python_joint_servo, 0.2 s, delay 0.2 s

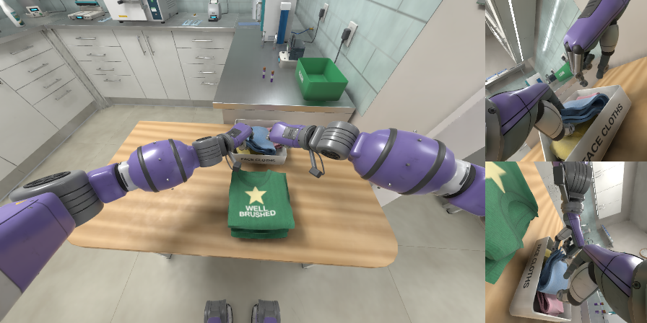R joints 80 54 -72 111 37 -31 -7, 565 -121 909, 61 -5 -79, 33 92 20, 14, tips 15 26 125, 16 67 125, 7 43 74, -10 40 66. L joints 78 31 -77 95 5 -32 60, 595 -25 871, 41 -28 -87, -72 48 -50, 1, tips 16 -35 124, 16 -57 124, 7 -45 63, -10 -43 55. Torso joints 433. Base. Head 0 52. Camera 161 0 1309, 62 0 -78, 0 -100 0
right.servo_j([1.391, 0.951, -1.263, 1.939, 0.652, -0.545, -0.127])
right.gripper.move(0.014)
right.move_thumb(0.015, 0.026, 0.125)
right.move_index(0.016, 0.067, 0.125)
right.move_middle(0.007, 0.043, 0.074)
right.move_ring(-0.010, 0.040, 0.066)
left.servo_j([1.361, 0.549, -1.348, 1.658, 0.084, -0.559, 1.048])
left.gripper.move(0.001)
left.move_thumb(0.016, -0.035, 0.124)
left.move_index(0.016, -0.057, 0.124)
left.move_middle(0.007, -0.045, 0.063)
left.move_ring(-0.010, -0.043, 0.055)
torso.move(0.433)
base.move(0.000, 0.000, 0.000)
head.move(-0.002, 0.902)

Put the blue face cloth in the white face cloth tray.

right.servo_j([1.632, 1.016, -1.370, 1.864, 1.244, -0.576, -0.442])
right.move_index(0.015, 0.067, 0.125)
right.move_middle(0.007, 0.043, 0.075)
left.servo_j([1.362, 0.549, -1.349, 1.658, 0.085, -0.559, 1.047])
left.gripper.move(0.000)
left.move_thumb(0.016, -0.046, 0.120)
left.move_index(0.018, -0.046, 0.120)
